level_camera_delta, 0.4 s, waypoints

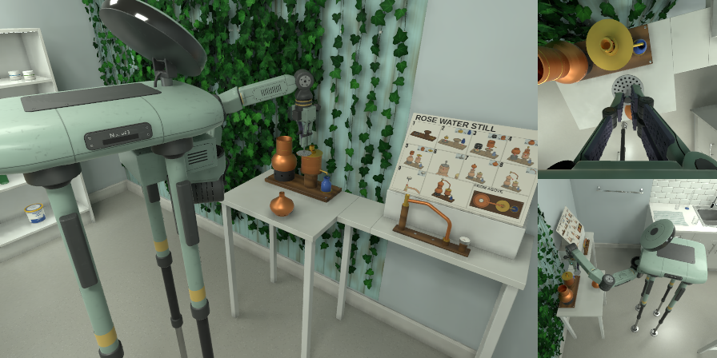R 135 463 1301, 4 100 2, 61 -1 -79, 11. Base. Camera 724, -1 44 90, 100 2 0

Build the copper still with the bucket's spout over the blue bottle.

R427459642500493500489 B500500500
